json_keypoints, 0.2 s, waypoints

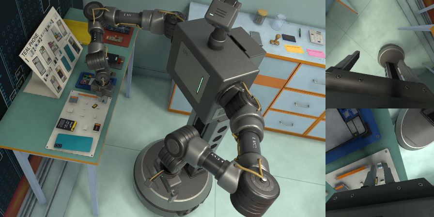R 410 -288 819, 0 0 -100, -71 71 0, 21. L 408 335 1039, 0 0 -100, 0 -100 0, 110. Base. Camera 738 650 2011, -39 -50 -77, -88 46 15
{"right": {"points": [409.9, -287.8, 939.1, 424.4, -302.6, 819.2, 395.4, -273.7, 819.1]}, "left": {"points": [407.8, 335.1, 1159.3, 407.8, 270.0, 1039.4, 407.6, 400.0, 1039.3]}, "base": [0.0, 0.0, 0.000]}

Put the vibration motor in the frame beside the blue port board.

{"right": {"points": [409.8, -287.8, 939.1, 419.7, -298.0, 819.2, 399.8, -278.2, 819.1]}, "left": {"points": [407.8, 335.0, 1159.3, 407.8, 269.8, 1039.4, 407.6, 399.8, 1039.3]}}
